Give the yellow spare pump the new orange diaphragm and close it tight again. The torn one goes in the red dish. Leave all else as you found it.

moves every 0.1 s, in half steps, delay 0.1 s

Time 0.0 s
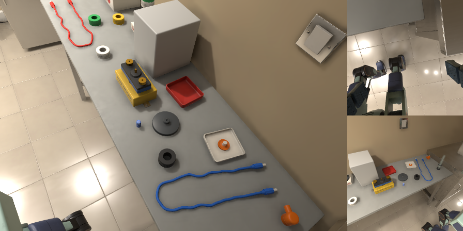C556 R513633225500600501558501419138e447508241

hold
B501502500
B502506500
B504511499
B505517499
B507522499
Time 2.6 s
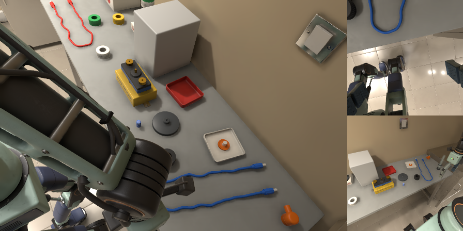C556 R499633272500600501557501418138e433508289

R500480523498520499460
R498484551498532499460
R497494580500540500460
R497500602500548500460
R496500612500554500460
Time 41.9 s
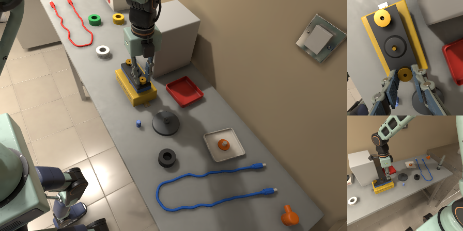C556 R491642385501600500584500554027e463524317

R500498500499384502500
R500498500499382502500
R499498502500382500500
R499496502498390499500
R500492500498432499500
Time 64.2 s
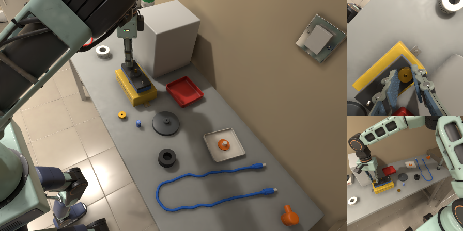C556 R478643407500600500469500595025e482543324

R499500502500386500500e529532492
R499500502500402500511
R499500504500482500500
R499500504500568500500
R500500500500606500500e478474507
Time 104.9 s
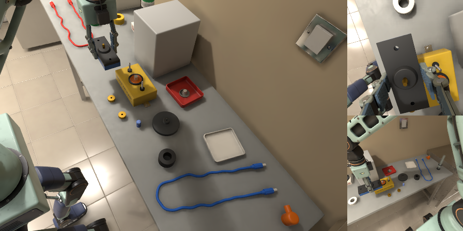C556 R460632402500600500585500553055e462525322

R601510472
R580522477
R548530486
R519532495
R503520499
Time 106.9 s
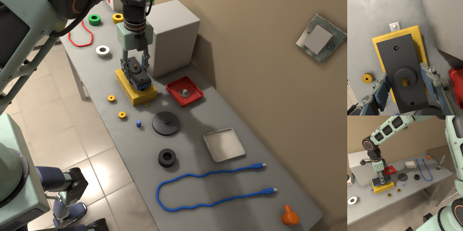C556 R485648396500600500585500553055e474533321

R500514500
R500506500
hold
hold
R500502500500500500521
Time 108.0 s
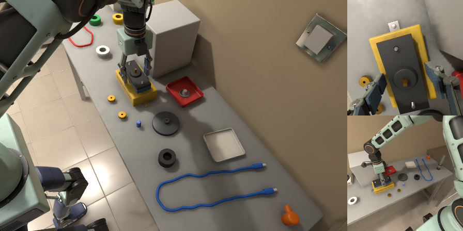C556 R485651396500600500585500553077e475534321

R500468500
R501448498500494500500e492484482
R500436496498486499500e490480475
R494436476498476499500
R485444445500462500500
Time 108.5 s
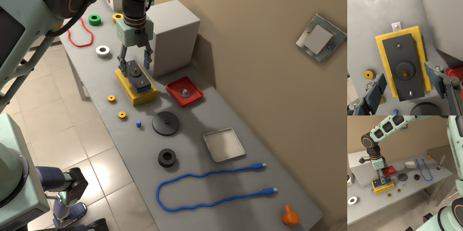C556 R485640395500600500582500557077e473531318

R478460412500454500465
R475484392499456502500
R474516389499454502500
R475546398497448501500
R480572424497446501500e518508464
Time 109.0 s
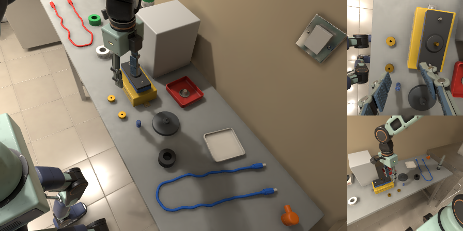C556 R479633372500600501553499585051e463519297

R490590460499454502500e552532494
R495586485499464502500
R497562497498476499500
R498534499498488499500
R500512500500496500500
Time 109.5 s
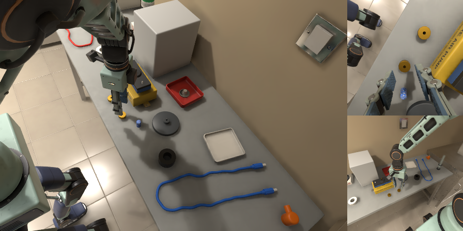C556 R476654361500600500517500598042e472525296

hold
hold
R500500500
R501512498
R501528498
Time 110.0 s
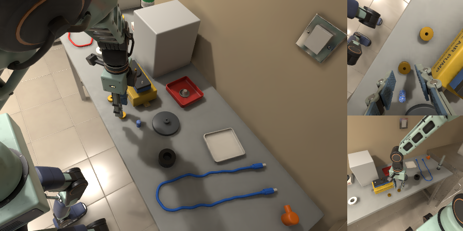C556 R476655361500600500516500599042e473525297

R501540498
R498540499
R498530499
R500512500
hold
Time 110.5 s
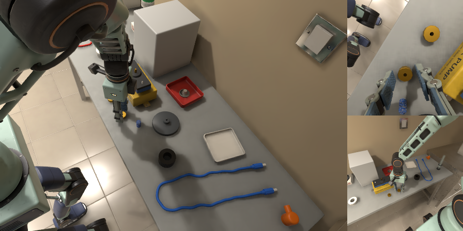C556 R476664361500600500516500599042e477529301

hold
R500500500500500500475
hold
hold
hold
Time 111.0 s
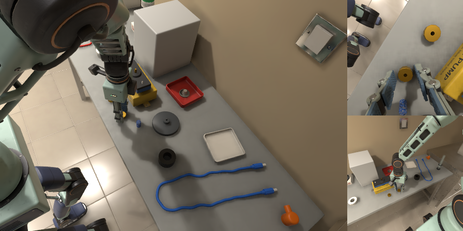C556 R476664361500600500516500599034e477530301

hold
hold
hold
hold
R500484500
R500466500500498500500
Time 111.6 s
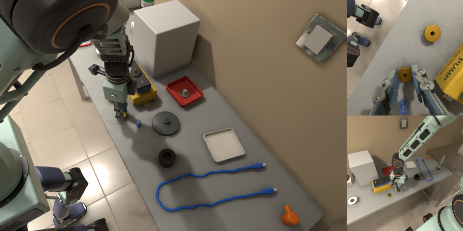C556 R476664361500600500516500599025e477530301

R500452500500486500500
R502442501500472500500
R502422501500458500500e483482450
R504404506500446500500e485486445
R520404527500432500500e505504464
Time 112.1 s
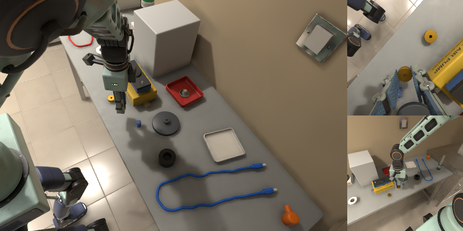C556 R476650361500600500496500600025e472524292

R534420552497424501500e533528491
R550450577497424501500
R556482588500432500500
R552506582500440500500
R538522562501450498500
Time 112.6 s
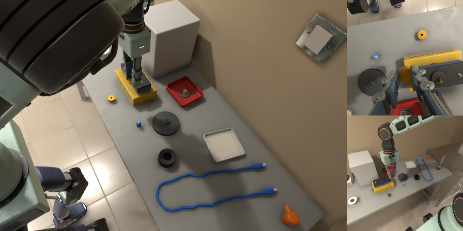C556 R486632376499600499435500576025e481533293

R522530536503462497500
R508530514503476499500
R501518503501488498500
R502506501
hold
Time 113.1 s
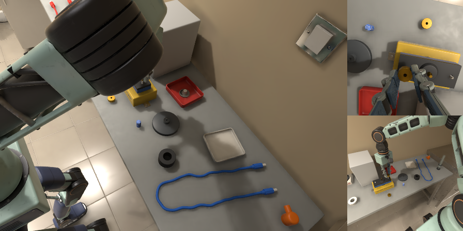C556 R492638385500600500415500552025e488542301

hold
R498510499
R497520497
R498522499
R500518500
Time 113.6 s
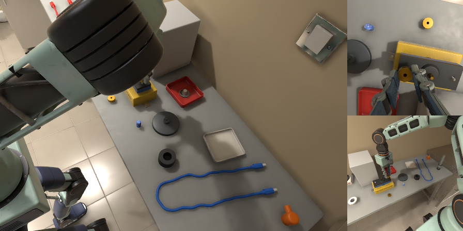C556 R491640385500600500415500553025e489542301

R500512500
R498504499
hold
hold
R498504499500548500500
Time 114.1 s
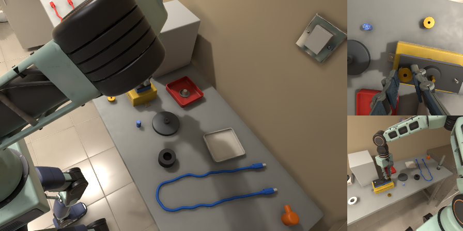C556 R492642385500600500415500553025e489543301

R498504499502598501500e479474511
R498504499500616500500
R498504499500616500500
R498504499500616500500
R498504499500618500500
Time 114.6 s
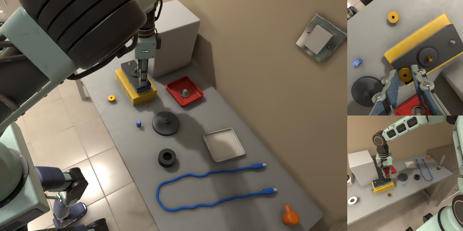C556 R492642385500600500499500600025e481535306

R498504499502618501500e469476518
R500504500502618501500
R500504500500616500500
R501504498500616500500
R501504498500616500500
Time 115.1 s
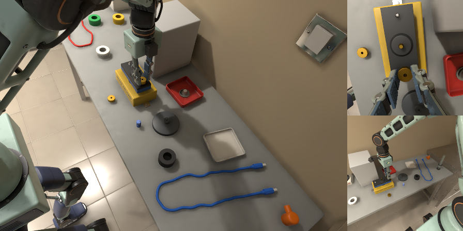C556 R492642385500600500583500556025e474529310

R501504498500618500500
R501504498500616500500
R501504498500618500500e474488518
R501504498500616500500
R501504498500618500500
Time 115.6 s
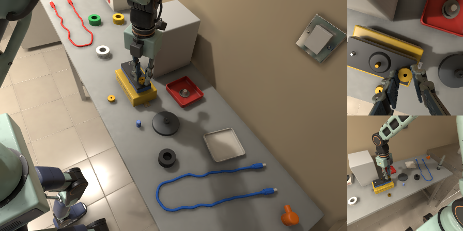C556 R492642385500600500588500452025e466525316

R501504498500618500500
R501504496500618500500
R500504496500618500500
R500504496500616500500e479496516
R500504496500618500500
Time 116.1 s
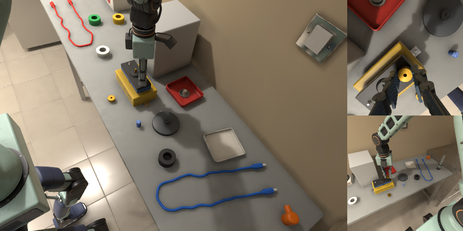C556 R492642385500600500498500400025e458522321

R500504496500618500500
R500504496501616498500
R500504496501618498500
R500504496500618500500
R500504496500600500511
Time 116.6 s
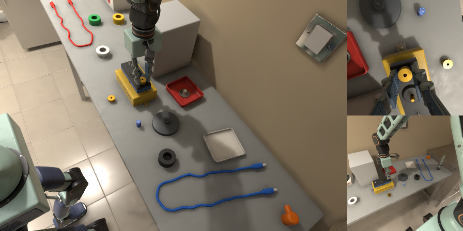C556 R492643385500600501410500457025e451521326

R499504497498520499500e502500501
R501502498498434499500
R502500501500396500500
R499500502500386500500
R500500500500386500500
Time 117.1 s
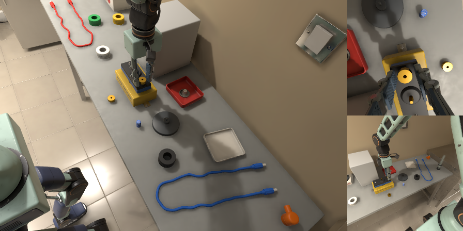C556 R491643385500600500431500428036e453522325

R500498500499386502500
R500498500499386502500
R500500500500386500500
R500500500500386500500e527508480
R499500502500386500500
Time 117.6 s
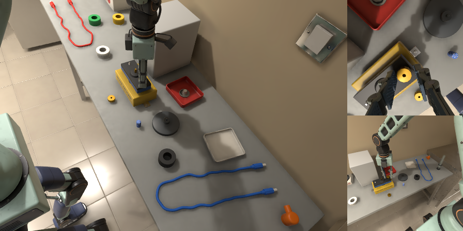C556 R491643384500600500521500402036e458522321

R502500501500386500500
R500500500500386500500
R498500499498386499500
R500500500498386499500e533514481
R499500502499386502500
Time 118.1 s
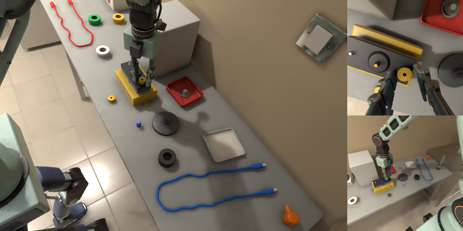C556 R491643385501600500599499483036e467525315

R500500500499388502500
R500500500500386500500
R500500500500388500500
R500500500500388500500e536524478
R500500500500386500500
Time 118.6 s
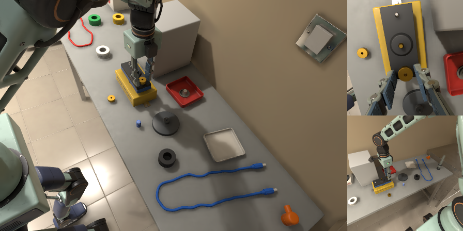C556 R492642385500600500561500579036e476530309

R500502500500388500500
R499502502500386500500
R500500500500386500500
R500500500500386500500e535534481
R500500500498388499500
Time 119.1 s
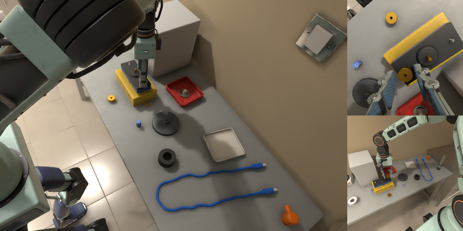C556 R491642385500600500459500591036e485538303

R500500500498396499482
R499500502500432500500
R500500500
hold
hold
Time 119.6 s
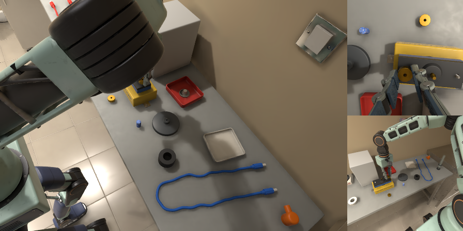C556 R492642385500600500420500561026e489542302

hold
R498500499500508500500
R498500499500548500490e492490505
R498500499500590500500
R498500499500612500500
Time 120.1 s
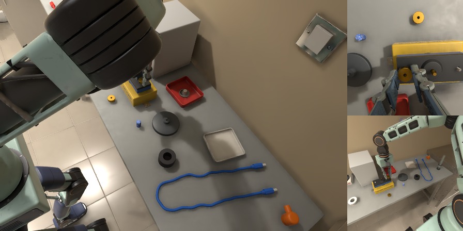C556 R492642385500600500438500579025e488541302

R498500499500612500500
R498500499500614500500
R498500499500614500500
R499500497500612500500e470476516
R499500497500614500500
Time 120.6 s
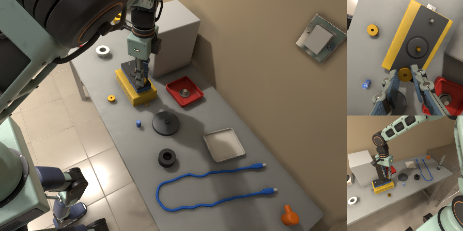C556 R492642385500600500539500592025e479533307

R499500497500612500500
R499500497500614500500
R499500497501614498500
R499500497501614498500
R499500497500614500500e472488517
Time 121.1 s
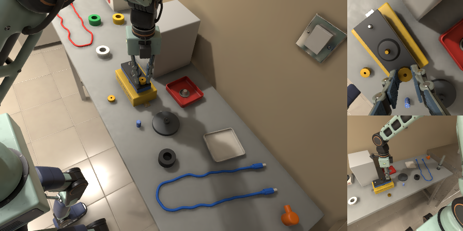C556 R492643385500600500600500509025e470527313

R499500497500612500500
R499500497500614500500
R499500497500614500500
R499500497500614500500
R499500497500616500500
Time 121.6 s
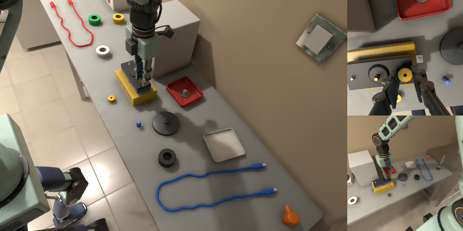C556 R492643385500600500556500417025e462524318

R499500497500614500500e479494516
R499500497500614500500
R499500497500614500500
R499500497500614500500
R499500497500614500500
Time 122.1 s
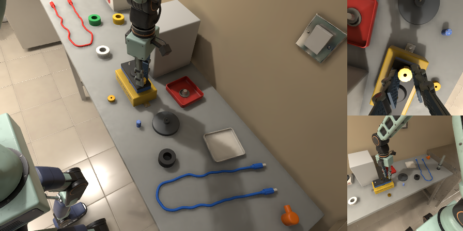C556 R492643385500600500453500412025e455522323

R499500497501612498500
R499500497501614498500
R500500496500604500500e485498511
R501500496500566500500
hold
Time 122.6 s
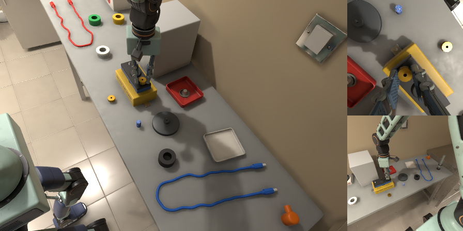C556 R491643385500600500400500493025e450521327

hold
hold
R499498497498452499511
R499498497498404499500
R501498498500386500500
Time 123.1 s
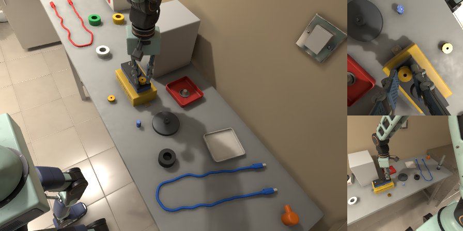C556 R491643385500600500404500473029e450521327

R500500500500386500500
R500500500500386500500
R500500500499388502500e527506480
R501500498497386501500
R502500501500386500500
